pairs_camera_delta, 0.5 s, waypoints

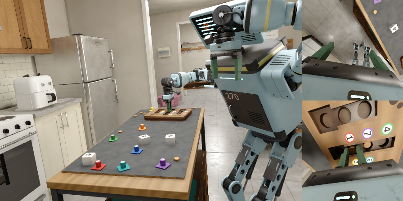R 138 71 1655, 10 98 19, -40 21 -89, 23. L 272 -89 815, 10 98 18, -38 -13 91, 110. Base. Camera 1275, -10 -98 -18

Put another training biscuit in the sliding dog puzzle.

R: position x=+1 y=+8 z=+1 rotation rx=-0.1 ry=-0.2 rz=-0.1 grip=+15 | L: position x=+0 y=+0 z=+0 | base forward=+0 left=+0 turn_left=+0.0
